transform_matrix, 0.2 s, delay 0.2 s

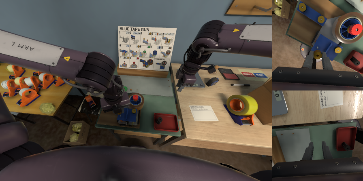R 484 -207 1033, 0 -1 -100, -100 0 0, 25. L 313 112 1009, 0 0 -100, 42 -91 0, 24. Base. Head 6 53. Camera 130 7 1438, 60 6 -80, 10 -100 0
right matrix: 0.001 -1.000 -0.002 0.484 -1.000 -0.001 -0.006 -0.207 0.006 0.002 -1.000 1.033; gripper: 0.025
left matrix: 0.908 0.419 -0.001 0.313 0.419 -0.908 -0.003 0.112 -0.002 0.003 -1.000 1.009; gripper: 0.024
base: 0.000 0.000 0.000
head: 0.099 0.918

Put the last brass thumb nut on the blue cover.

right matrix: 0.001 -1.000 -0.001 0.483 -1.000 -0.001 -0.005 -0.207 0.005 0.001 -1.000 1.033
left matrix: 0.908 0.418 0.000 0.314 0.418 -0.908 -0.003 0.112 -0.001 0.003 -1.000 0.990; gripper: 0.014
head: 0.101 0.918
